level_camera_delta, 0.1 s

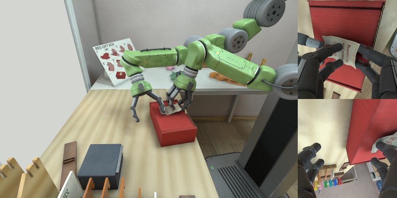R 0 392 528, 33 80 -50, 93 -19 31, 105, tips 18 -58 147, 18 63 146, -18 58 147, -18 -58 146. L 117 377 570, -30 95 -8, 92 31 22, 24, tips 18 23 146, 18 -17 146, -18 -16 146, -18 20 145. Base. Camera 1258, 0 51 86, 100 1 0

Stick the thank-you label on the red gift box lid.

R501506500499500502484t500500500i500486502m500500500r500500501 L501499500500500500480t500490498i500512496m500512496r500487497 B500500500
